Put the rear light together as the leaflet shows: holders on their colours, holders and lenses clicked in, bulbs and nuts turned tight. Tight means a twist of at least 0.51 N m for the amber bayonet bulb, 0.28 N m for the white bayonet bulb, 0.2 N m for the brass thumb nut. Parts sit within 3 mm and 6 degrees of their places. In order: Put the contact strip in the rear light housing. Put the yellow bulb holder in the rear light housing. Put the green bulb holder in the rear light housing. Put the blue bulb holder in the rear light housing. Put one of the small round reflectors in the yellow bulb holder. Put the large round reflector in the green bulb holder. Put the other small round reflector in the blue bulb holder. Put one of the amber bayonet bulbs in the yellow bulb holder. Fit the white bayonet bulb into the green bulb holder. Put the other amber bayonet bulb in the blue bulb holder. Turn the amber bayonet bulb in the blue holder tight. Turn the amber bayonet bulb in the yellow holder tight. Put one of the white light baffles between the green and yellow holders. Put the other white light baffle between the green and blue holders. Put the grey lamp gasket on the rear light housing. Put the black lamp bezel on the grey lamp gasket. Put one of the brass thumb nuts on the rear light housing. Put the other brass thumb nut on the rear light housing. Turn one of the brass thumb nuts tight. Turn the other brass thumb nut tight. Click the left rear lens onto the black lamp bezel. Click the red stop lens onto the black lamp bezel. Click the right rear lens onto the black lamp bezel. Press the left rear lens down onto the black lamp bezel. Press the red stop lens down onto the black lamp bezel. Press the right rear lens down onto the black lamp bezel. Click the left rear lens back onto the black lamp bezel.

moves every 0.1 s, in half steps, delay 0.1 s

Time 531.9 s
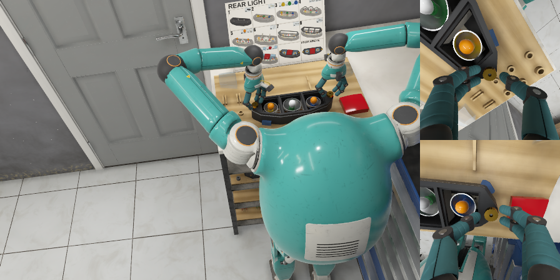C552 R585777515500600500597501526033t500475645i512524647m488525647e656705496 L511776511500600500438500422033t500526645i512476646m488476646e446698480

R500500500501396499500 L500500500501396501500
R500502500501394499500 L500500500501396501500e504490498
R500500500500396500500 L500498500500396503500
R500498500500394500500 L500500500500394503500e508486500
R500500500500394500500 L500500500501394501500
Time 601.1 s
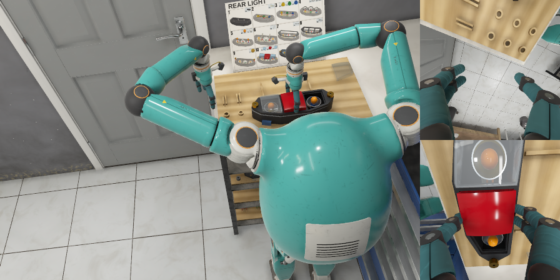C552 R550779513502600502493498600085t500445646i512548646m488547646e622709508 L466760509500600500539500408088t500553646i512448647m488448647e426696447

Rt500504500i500497500m500496500
Rt500502500i500499500m500499500
Rt500499500i500501500m500501500
Rt500498500i500502500m500502500
Rt500497500i500504500m500503500
Rt500496500i500505500m500505500
Rt500495500i500506500m500507500
hold
Rt500499500
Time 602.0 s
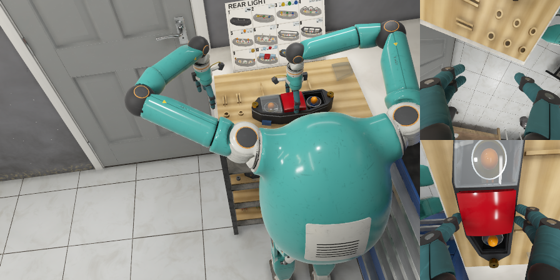C552 R550779513502600502493498600095t500441645i512553647m488553646e622709508 L466760509500600500539500408088t500553646i512448647m488448647e426696447

Rt500502500
Rt500503500
Rt500503500
hold
Rt500502500
hold
R501498499499500501500
R501494496494500503500
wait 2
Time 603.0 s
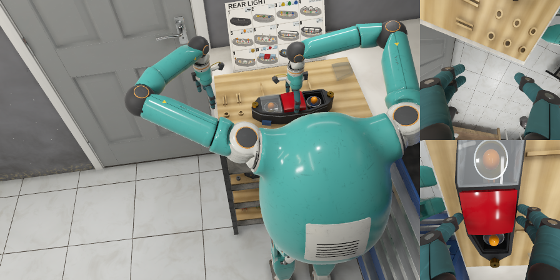C552 R550779512500600500494500600096t500443645i512555647m488556646e623709508 L466760509500600500539500408088t500553646i512448647m488448647e426696447

hold
Rt500508500i500491500m500491500
Rt500512500i500488500m500487500
Ri500488500m500487500
Rt500503500i500496500m500496500
Rt500518500i500485500m500486500
Rt500533496i500475498m500476498
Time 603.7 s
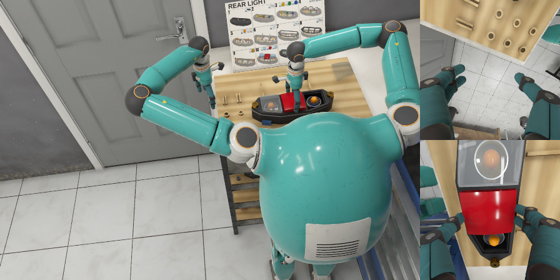C552 R550779512500600499493501600085t500447645i512549646m488549646e623709508 L466760509500600500539500408088t500553646i512448647m488448647e426696447

Rt500538494i500471497m500472497
Rt500541492i500468496m500469496
Ri500468495
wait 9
R500504500
R500510500
R500514500
R500516500
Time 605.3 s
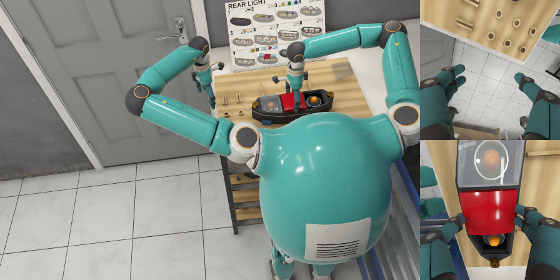C552 R550779512500600500493500600082t500450645i512549646m488548646e623709508 L466759509500600500539500408088t500553646i512448647m488448647e426696447

R500518500
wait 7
R500512500
R500506500
R500502500
R500498500
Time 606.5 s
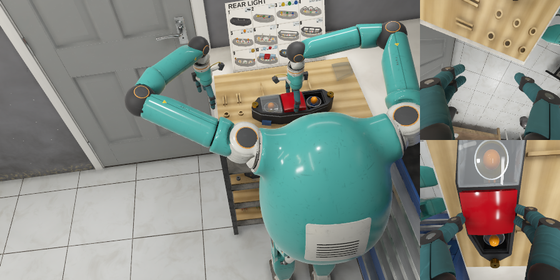C552 R550779512500600499493501600082t500450645i512549646m488548646e623709508 L466760509500600500539500408088t500553646i512448647m488448647e426696447

R500494500
R500492500
R500494500
hold
hold
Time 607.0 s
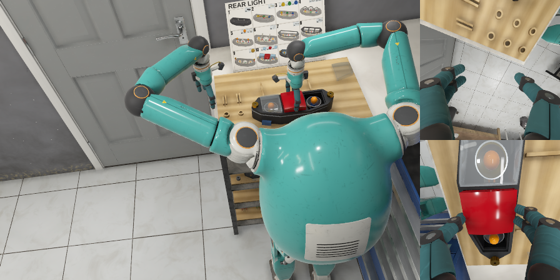C552 R550777512501600500493500600082t500450645i512549646m488548646e623709508 L466759509500600500539500408088t500553646i512448647m488448647e426696447

hold
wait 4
R500482500
R500464500500498500500
R500464500500486500500
R500478500500468500500
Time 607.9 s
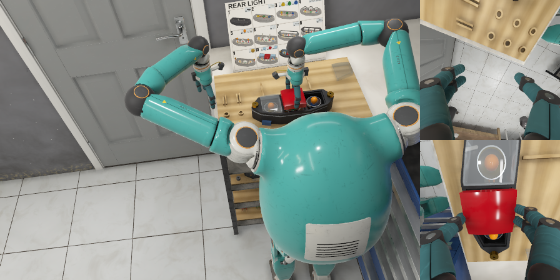C552 R550772512500600500491500600082t500450645i512549646m488548646e623707507 L466759509500600500539500408088t500553646i512448647m488448647e426696447

R500490500500442500500e503498500
R500496500500420500500e501504501
R501500499501410501500
R500500500501408501500
R500500500501408499500
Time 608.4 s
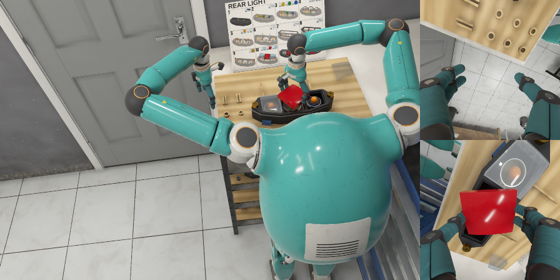C552 R550770512500600500432500573082t500450645i512549646m488548646e624707507 L466759509500600500539500408088t500553646i512448647m488448647e426696447

R500502500501408499500e499508501
R499500499500406500500
R499500499500408500500
R500500500500406500500
R500500500500408500500e503508503
